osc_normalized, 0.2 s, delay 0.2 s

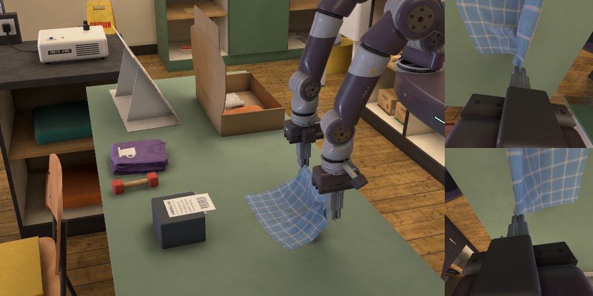R 417 -114 97, -5 -1 -100, 100 0 -5, 2. L 431 121 88, -5 1 -100, -100 1 5, 2. Base. Camera 926 1085 815, -20 -86 -47, -97 23 -1

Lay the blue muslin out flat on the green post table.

[-0.119, 0.000, -0.078, -0.011, 0.098, -0.001, 0.91, -0.084, -0.008, -0.060, -0.008, 0.098, 0.000, 1.00, 0.000, 0.000, 0.000]
